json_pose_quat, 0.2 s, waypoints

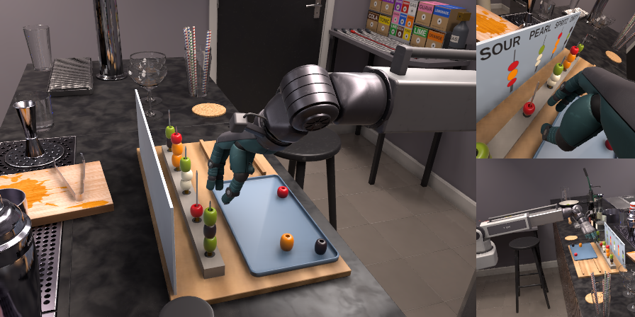R 766 -295 90, 29 -3 -96, -11 -99 0, 28, tips 15 26 122, 24 69 123, 6 69 123, -9 31 79, -19 32 71. Base. Camera 1088 220 471, -50 -73 -47, -84 55 4
{"arm": {"position": [0.766, -0.295, 0.090], "rotation": [0.007, 0.988, -0.053, 0.147], "gripper": 0.028, "thumb": [0.015, 0.026, 0.122], "index": [0.024, 0.069, 0.123], "middle": [0.006, 0.069, 0.123], "ring": [-0.009, 0.031, 0.079], "little": [-0.019, 0.032, 0.071]}, "base": [0.000, 0.000, 0.000]}

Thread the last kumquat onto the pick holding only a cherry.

{"arm": {"position": [0.742, -0.259, 0.090], "rotation": [0.005, 0.991, -0.053, 0.121], "thumb": [0.015, 0.025, 0.122], "ring": [-0.009, 0.031, 0.078], "little": [-0.017, 0.032, 0.070]}}
